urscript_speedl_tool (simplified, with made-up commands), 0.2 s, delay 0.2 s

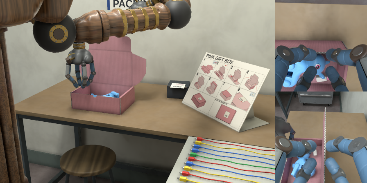R -82 221 1693, -77 59 25, 61 57 55, 31, tips 0 -26 179, 25 0 179, 0 25 178, -26 0 178. L -286 480 1560, 0 100 0, -90 0 -44, 32, tips 0 26 179, 25 0 179, 0 -25 179, -26 0 179. Base. Camera 626, 0 32 95, 100 1 0

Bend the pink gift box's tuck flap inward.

right: speedl(in_tool([0.020, -0.022, 0.119, 0.00, 0.00, 0.00]), a=5)
right: rq_move(214)
right: set_thumb([0.000, 0.000, 0.000])
right: set_index([0.000, 0.000, 0.000])
right: set_middle([0.000, 0.000, 0.000])
right: set_ring([0.000, 0.000, 0.000])
left: speedl(in_tool([0.002, -0.004, 0.053, 0.00, 0.00, 0.00]), a=5)
left: rq_move(213)
left: set_thumb([0.000, 0.000, 0.000])
left: set_index([0.000, 0.000, 0.000])
left: set_middle([0.000, 0.000, 0.000])
left: set_ring([0.000, 0.000, 0.000])
set_base([0.000, 0.000, 0.00])
